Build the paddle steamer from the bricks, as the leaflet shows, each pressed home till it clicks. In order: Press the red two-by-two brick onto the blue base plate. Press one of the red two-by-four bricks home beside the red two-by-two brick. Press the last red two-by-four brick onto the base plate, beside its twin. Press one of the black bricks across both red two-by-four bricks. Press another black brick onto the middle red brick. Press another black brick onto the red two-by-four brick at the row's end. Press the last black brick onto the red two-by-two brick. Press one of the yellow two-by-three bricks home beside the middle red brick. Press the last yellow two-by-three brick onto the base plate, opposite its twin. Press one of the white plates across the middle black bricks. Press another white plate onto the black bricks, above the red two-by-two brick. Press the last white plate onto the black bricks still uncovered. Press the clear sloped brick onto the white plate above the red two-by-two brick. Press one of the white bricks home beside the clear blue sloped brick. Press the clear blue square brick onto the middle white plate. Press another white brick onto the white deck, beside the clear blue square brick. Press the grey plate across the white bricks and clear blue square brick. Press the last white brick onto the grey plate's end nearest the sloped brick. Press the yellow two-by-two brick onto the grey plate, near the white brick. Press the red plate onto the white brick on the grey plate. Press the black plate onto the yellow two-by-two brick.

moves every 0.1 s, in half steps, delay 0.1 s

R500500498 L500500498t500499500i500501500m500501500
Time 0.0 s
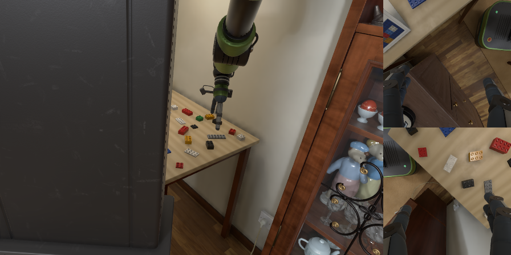C528 R538622500500600500500500600126t500425646i512574647m488574647e531536437 L402622501500600500500500400126t500575645i512426647m488426647e408534439

L502496506504508500500t500491500i500509500m500509500
L505488520508520502500t500488500i500512500m500512500
L512472542514538505500t500489500i500511500m500511500
L519454563520556507500t500489500i500511500m500511500
L527430581524568509500t500489500i500511500m500511500
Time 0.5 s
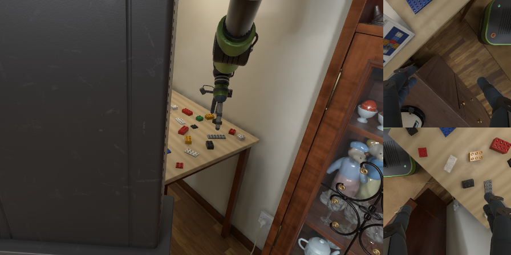C528 R538622500500600500500500600126t500425646i512574647m488574647e531536437 L403619506499600505487505401108t500563646i512438647m488438647e409534439

L532410589526576511500t500489500i500511500m500511500
L536394589525576515500t500489500i500511500m500511500
L537384585521574515500t500489500i500511500m500511500
L537378581519568517500t500489500i500511500m500511500
L537376579517566517500t500489500i500511500m500511500
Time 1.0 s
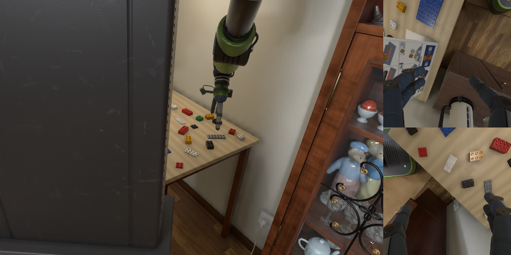C528 R538622500500600500500500600126t500425646i512574647m488574647e531536437 L409600524498598522440516422075t500547646i512454647m488454647e416534439

L537378575517564517500t500489500i500512500m500512500
L533382569517562517500i500507500m500507500
L528398555517554515500t500492498i500506499m500506499
L520420541515542513500t500496500i500504500m500504500
L513450524510526510500t500493499i500506499m500506499
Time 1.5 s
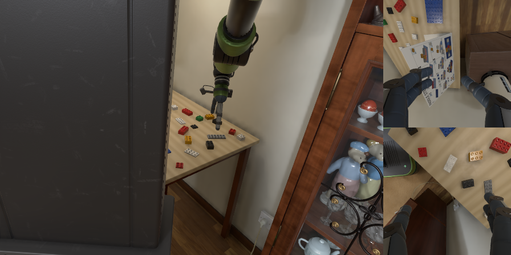C528 R538622500500600500500500600126t500425646i512574647m488574647e531536437 L416576539499594533411514456049t500533645i512467647m488467647e422530441

L506474510t500484496i500513497m500513497
Lt500496499i500503499m500503499
Lt500504501i500498501m500498501
hold
hold
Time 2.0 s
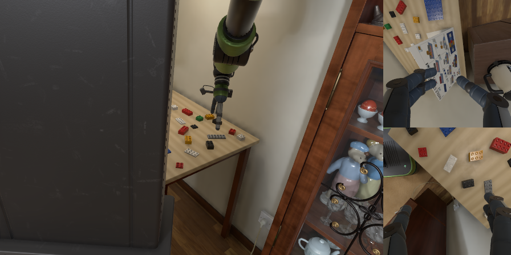C528 R538622500500600500500500600126t500425646i512574647m488574647e531536437 L418571541499593537408513464038t500528645i512472646m488472646e424530441

hold
hold
hold
L498502494
hold
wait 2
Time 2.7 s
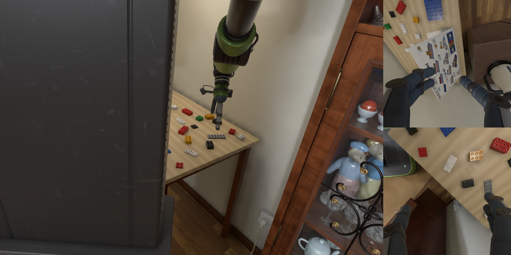C528 R538622500500600500500500600126t500425646i512574647m488574647e531536437 L417571541499593537408513464044t500531645i512470647m488470647e424531441

hold
B502502500
B507506498
B513512496
B520518495
B527524494
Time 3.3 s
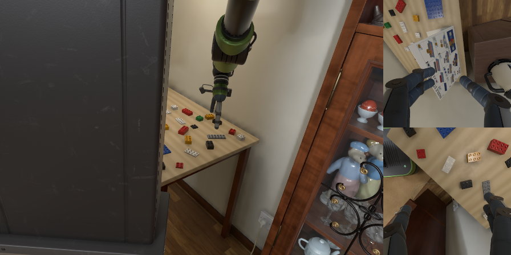C528 R537621503500600500501500600126t500425646i512574647m488574647e529535440 L416571544499593537407513465044t500531645i512470647m488470647e422530444

B534529492
B538534490
B542538490
B545541489
L530476468502502502500 B548542488
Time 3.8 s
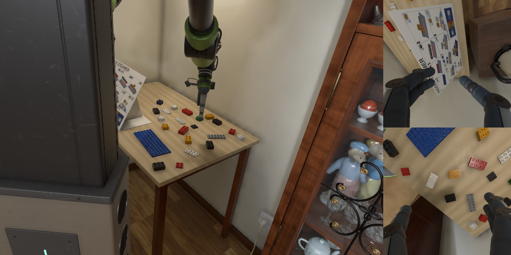C528 R521623525501600498504502600126t500425646i512574647m488574647e517539453 L401574570501593536406514467044t500531645i512470647m488470647e410533461

R523486460 B548542487
R518470482502500502500 B548542487
R513452511 L515448505 B548541488
R508440537 L504446520516500498500 B547540489
R502440552514500496500 L493454529516500496500 B544538490
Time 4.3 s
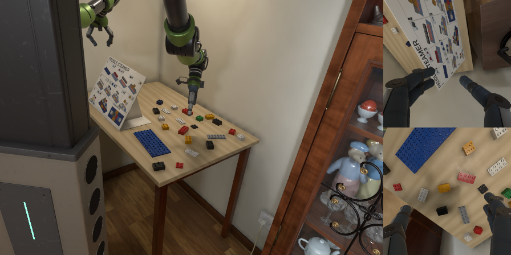C528 R511627539498600495509505599126t500425646i512574647m488574647e501543472 L395575591501594533405511472044t500531645i512470647m488470647e395536486

R499462540508500497500 L493480527506500499500 B540536491
R500510500498500500500 L502518516496500501500 B535532491
R503514481496500503500 L508514501 B531527491
B524521492
R493488459 L495488470 B517514496
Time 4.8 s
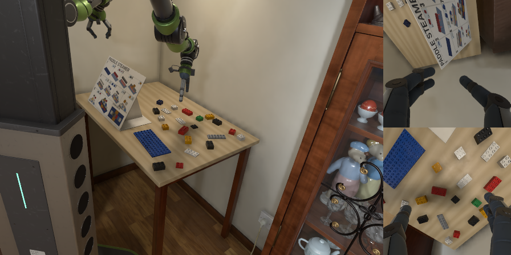C528 R501624566499600496512504599126t500425646i512574647m488574647e488537497 L386573620504593536404513476044t500531645i512470647m488470647e381533512

B508507501
R499422520517500495500 L491444495516500497500 B501502503
R510394559 L499412516525500494500 B502501501
R519384576525500494500 L507398529529500493500 B510505494
R522402573 L514408538 B522511486
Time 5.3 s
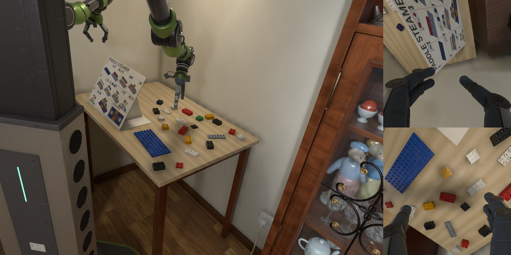C528 R496628561498599490512510599126t500425646i512574647m488574647e483541499 L381576617503595532404511475044t500531645i512470647m488470647e376537515

R520448547 L518448536516502497500 B533517478
R513492514 L517502525502502502500 B540520476
R500522482494500501500 L508542511491500504500 B543521479
R492520465494500501500 L500540492491500504500 B544520479
R484512450 L493524477 B543518476
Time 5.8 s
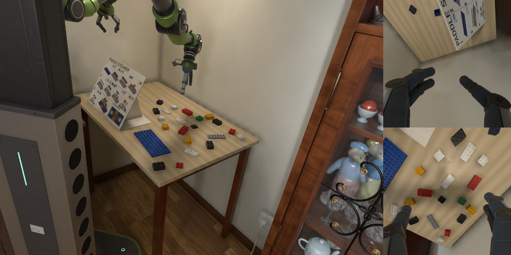C528 R504621584499600498519502598126t500425646i512574647m488574647e485533517 L393569644507592538402514484044t500531645i512470647m488470647e379533537

R484500444 L492506469 B539516476
R492474471 B533514479
R501450510 L496472499 B526510485
R497474518 L494510514 B522509486
R488514508496500501500 B518508489
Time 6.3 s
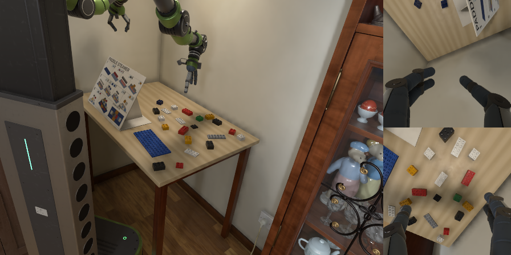C528 R510620588499600499527501596126t500425646i512574647m488574647e485535531 L404568657509592537401513491044t500531645i512470647m488470647e381533560

L495520525 B511505494
R494506496502500499500 L495506504
R496494482506500498500
R498488475508500497500
L502490482
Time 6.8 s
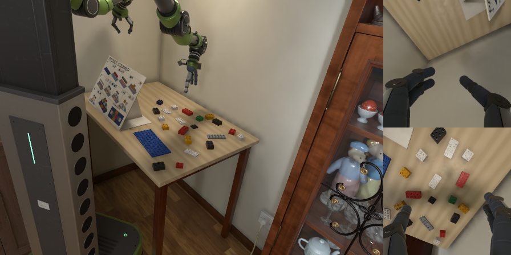C528 R510622594499600499528502596126t500425646i512574647m488574647e485535535 L405572666510593536401513492044t500531645i512470647m488470647e383531567

hold
hold
hold
L497502503
hold
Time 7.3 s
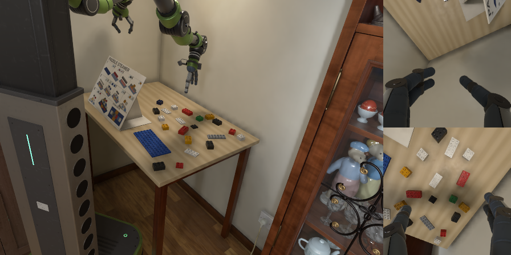C528 R510622593500600500528501596126t500425646i512574647m488574647e485536534 L406572666509593536401513492044t500531645i512470647m488470647e383530568

hold
hold
hold
hold
R497502499e503494509 L498506501
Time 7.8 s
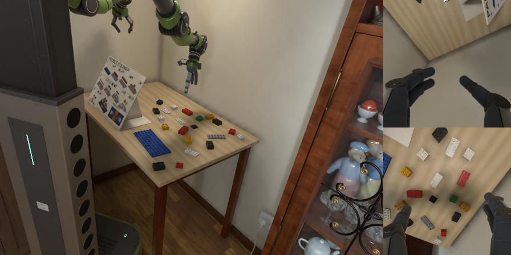C528 R510622592500600500528500596126t500425646i512574647m488574647e485536533 L406571665510593536401513493044t500531645i512470647m488470647e383531568

R497512499e503506508 L497516499e501510504
R497528497e502524506 L497530497e501526504
R498544494e503536508 L498544494e501540504
R498558494e505536515 L498560494e501548504
R499562496e506534517 L499564496e501550504
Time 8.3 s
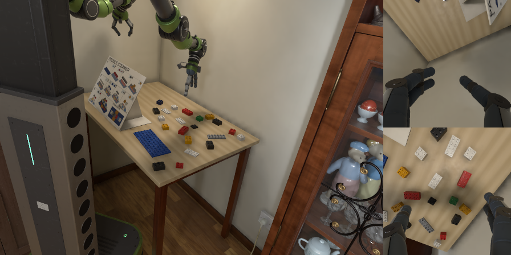C528 R510628592500600500528500596126t500425646i512574647m488574647e485540533 L406577665510593536401513492044t500531645i512470647m488470647e383535568

R499562496e505536515 L499564498e501550504
R497558497e504542511 L497558499e501550504
R496556495e503546508 L497556499e501550504
R498552494e502548506 L497552497e502550506
R498550494e502548506 L499552496e502548506
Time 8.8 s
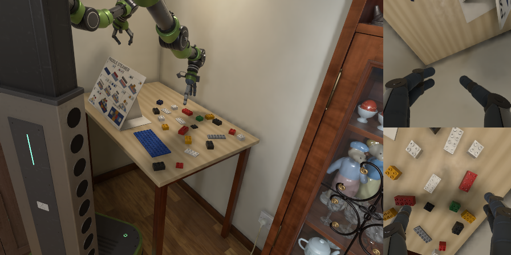C528 R510641593500600500528500596126t500425646i512574647m488574647e485550535 L406590665510593536401513492044t500531645i512470647m488470647e383546567

R498550494e502548506 L499552496e502548506
R499550496e502548506 L499552498e502548506
R497546497e501556502 L499546498e502548506
R497534497e499556496 L499536498e502542506
R496520495e499536498
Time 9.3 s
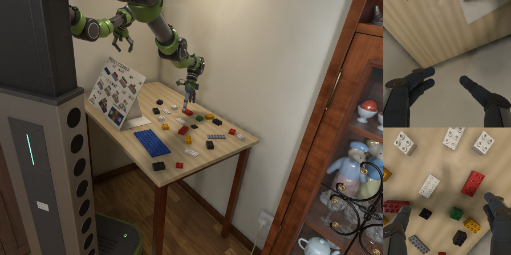C528 R510651593500600500528500596126t500425646i512574647m488574647e485561534 L406601665510593536401513492044t500531645i512470647m488470647e383557568

R498506494 L497508497
hold
hold
hold
hold
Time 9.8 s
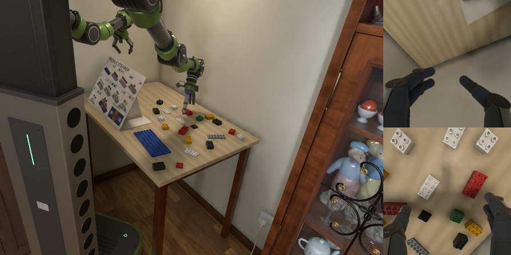C528 R510653592500600500528500596126t500425646i512574647m488574647e485567533 L406602665510593536401513493044t500531645i512470647m488470647e383561568

hold
R506490498500492500500t500508500i500492500m500492500
R517482501500482500500t500512500i500488500m500488500 L499498496
R536474500500468500500t500511500i500489500m500489500
R552472499500458500500t500510499i500490499m500490499
R569474491500450500500t500511500i500489500m500489500
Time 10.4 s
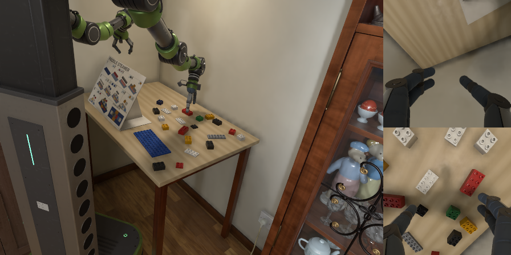C528 R514651593499600500518500598108t500437646i512562647m488562647e486566534 L406602665510593536401513492044t500531645i512470647m488470647e383561568

R581476483499448498500t500511500i500489500m500489500
R588482472499446498500t500512500i500488500m500488500
R590488467499448498500t500511500i500489500m500489500
R591494463499450498500t500511500i500489500m500489500
R590500461499452498500t500512500i500488500m500488500
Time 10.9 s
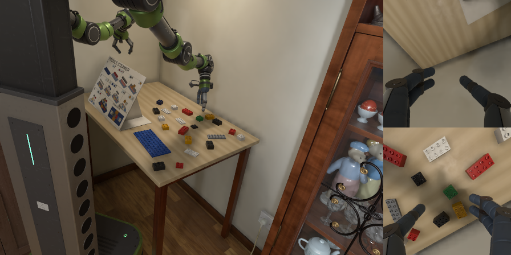C528 R531647590499600500482500598076t500453646i512546647m488546647e490564533 L406603665510593536401513493044t500531645i512470647m488470647e383562568

R589504457499454498500t500512500i500488500m500488500
R588508453499454498500t500512500i500489500m500489500
R586510448499454498500t500507499i500494499m500494499
R583512446499454498500t500503500i500497500m500497500
R581514445499454498500t500507498i500494499m500494499
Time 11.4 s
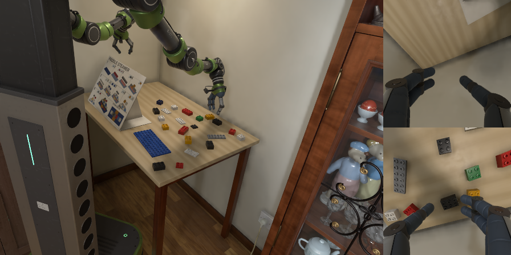C528 R549649581500600499451501587046t500468645i512531646m488531646e496568527 L406603665510593536401513493044t500531645i512470647m488470647e383562568

R578516442499452498500t500515496i500489498m500489498
R576518438499452498500t500503500i500498500m500498500
R573520435499450498500t500496502i500502501m500502501
R565520436501448497500t500491502
R553520438501450497500
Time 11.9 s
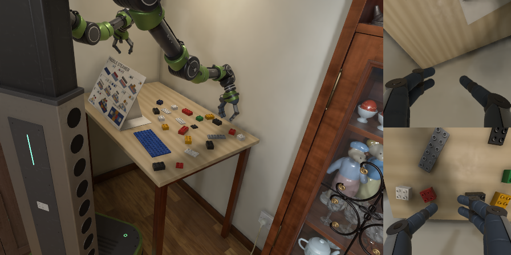C528 R565653570500600499425501566038t500473645i512527646m488527646e499574518 L406603665510593536401513493044t500531645i512470647m488470647e383561568

R537516447501458497500t500498500
R523510461499470498500
R511504477499482498500
hold
hold
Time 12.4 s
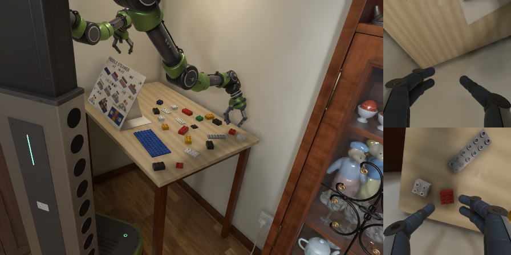C528 R572656561501600499411502546042t500469645i512529647m488529647e498581508 L406602665509593536401513492044t500531645i512470647m488470647e383561568

hold
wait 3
R495496497
R495494497
hold
hold
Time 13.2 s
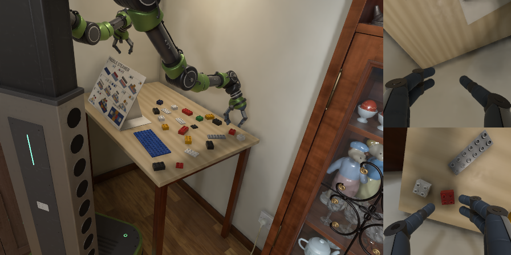C528 R572656561502600499411502545042t500469645i512529647m488529647e497581508 L406603665509593536401513493044t500531645i512470647m488470647e383561568

hold
R498514501
R499530503500498500500
R499542503
R498544501
R497540499
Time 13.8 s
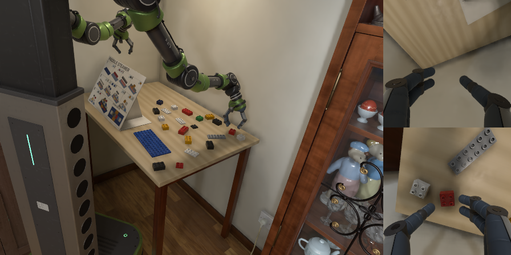C528 R572660562501600499411502545042t500469645i512529647m488529647e498580509 L406603665510593536401513492044t500531645i512470647m488470647e383561568

R497530499t500503500i500497500m500497500
R497520499t500505499i500495499m500495499
Rt500503500i500497500m500497500
R497504499t500506499i500495499m500495499
Rt500500501i500501500m500501500
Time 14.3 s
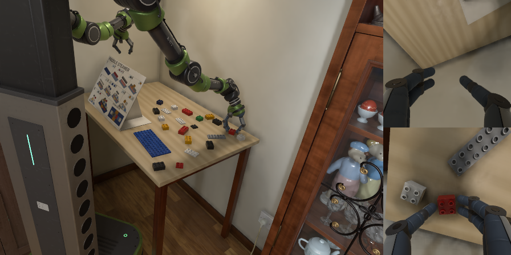C528 R572666562501600499410502544036t500473645i512526646m488526646e500578511 L406603665509593536401513493044t500531645i512470647m488470647e383561568

Ri500501500m500501500
Rt500502500i500497500m500497500
Rt500505500
hold
Rt500500501i500496500m500496500
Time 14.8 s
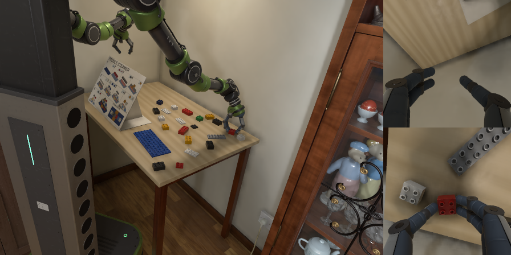C528 R572667562502600499410502544030t500476646i512523646m488523646e501577512 L406603665509593536401513492044t500531645i512470647m488470647e383561568

Rt500509497i500494498m500494498
Rt500519492i500486495m500486495
Rt500527487i500481493m500481493
hold
Rt500524489i500480493m500480493
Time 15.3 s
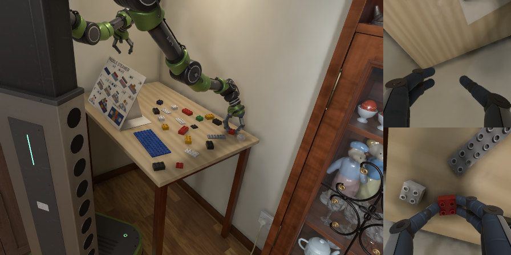C528 R572667562501600499410502544026t500479644i512522646m488522646e501577512 L406603665509593536401513492044t500531645i512470647m488470647e383561568

hold
Rt500523490i500479492m500479492
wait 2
R497492497
R497484497
R497470497
R493460498
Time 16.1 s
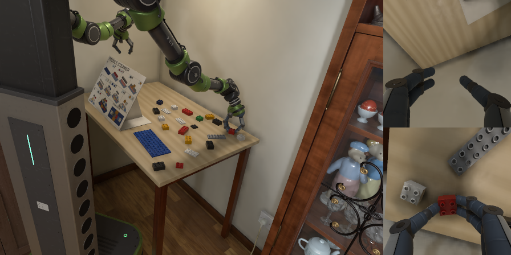C528 R572666562501600499410502544025t500480644i512522646m488522646e500578511 L406603665509593536401513492044t500531645i512470647m488470647e383561568

R479460494500492500500
R456468489501480502500
R423472480501468502500
R392474469501462502500
R370474464501460502500
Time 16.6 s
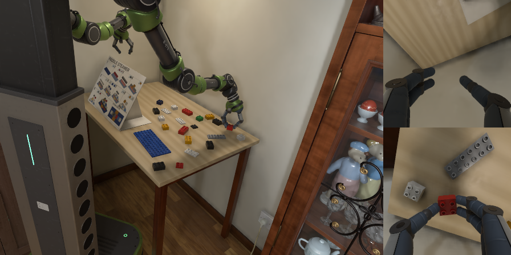C528 R567660561501600499407501537025t500480644i512522646m488522646e493585505 L406603665509593536401513492044t500531645i512470647m488470647e383561568

R356476462501460502500
R352480462501462502500
R352484462501464502500
R352488462501466502500
R352490462499468503500
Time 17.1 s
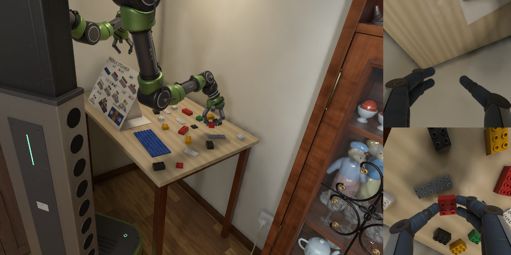C528 R540655554500600500401500510025t500480644i512522646m488522646e471598485 L406603665509593536401513492044t500531645i512470647m488470647e383561568

R352492462499470503500
R354494461499470504500
R354498461499470504500
R354502461501468504500
R352506462501468502500
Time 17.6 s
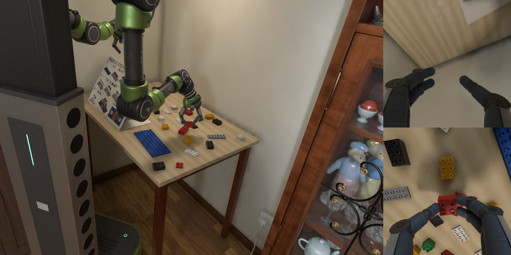C528 R510654546499600500401499488025t500480644i512522646m488522646e457600465 L406603665510593536401513492044t500531645i512470647m488470647e383561568

R354508461501468502500
R354512463499466503500
R356518462499464504500
R361524465499464504500
R373530467499464504500
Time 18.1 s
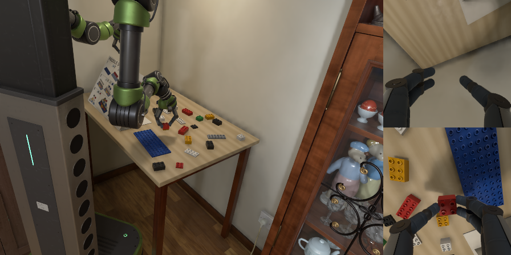C528 R480656539499600499406499466025t500480644i512522646m488522646e456598447 L405603665510593536401513492044t500531645i512470647m488470647e383561568

R399530475499468504500t500522491i500478492m500478492
R426526481499474503500
R456518489499484503500
hold
hold
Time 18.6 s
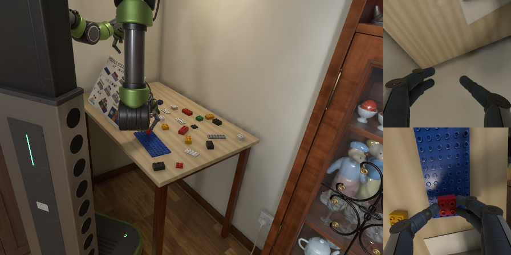C528 R461661534498600498415497447025t500479644i512522646m488522646e463597441 L406603665510593536401513492044t500531645i512470647m488470647e383561568

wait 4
R499500498
hold
R501500497
hold
hold
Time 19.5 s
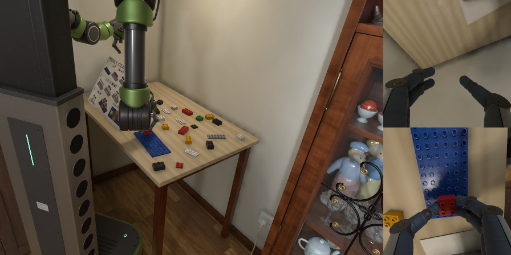C528 R460662534497600498416496446025t500479644i512522646m488522646e463597441 L406603665510593536401513492044t500531645i512470647m488470647e383561568

hold
R500506500
R500512500
R499516498
R499514498
R499510498
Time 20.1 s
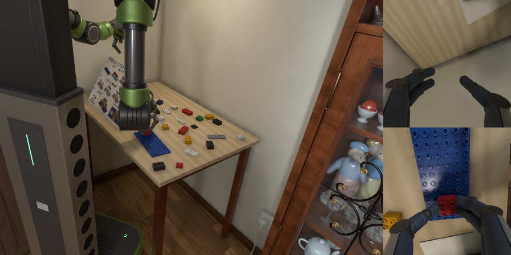C528 R461663534497600498416496446025t500479644i512522646m488522646e463597441 L406603665510593536401513492044t500531645i512470647m488470647e383561568

R499508498
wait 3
R499506498
R499508498
R499512498
R499516498
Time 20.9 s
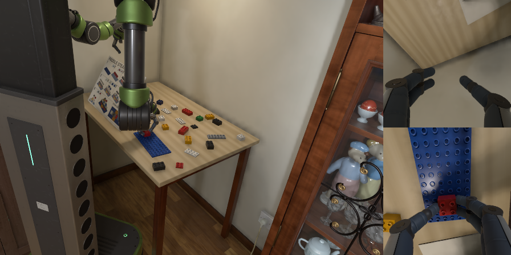C528 R461665534497600498416497446025t500479644i512522646m488522646e463597441 L405603665510593536401513492044t500531645i512470647m488470647e383561568

R499518496
R499518496
R499518496
R499520496t500524489i500480493m500480493
hold
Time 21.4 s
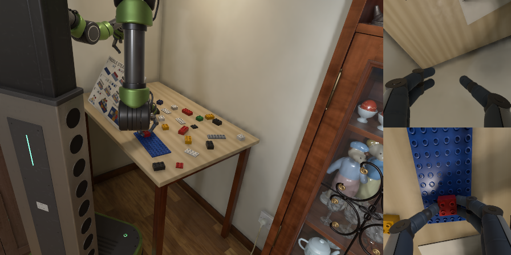C528 R460666534497600498416497446025t500479644i512521646m488521646e463597441 L405602665510593536401513493044t500531645i512470647m488470647e383561568

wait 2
R499512496
R499508498
R499502498
R499498498t500518493i500485495m500485495
R499498498t500506498i500495499m500495499
Rt500499500i500501500m500501500
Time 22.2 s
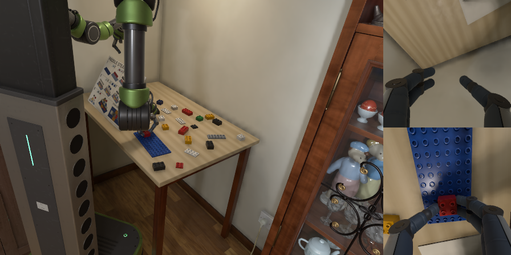C528 R461666534497600498416496446025t500480643i512522646m488522646e463597441 L405603665510593536401513492044t500531645i512470647m488470647e383561568

Rt500498500i500502500m500502500
Rt500497500i500503500m500503500
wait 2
Rt500499500i500501500m500501500
R499498498t500497501i500502500m500502500
R499494498t500497501
R499488498t500497501
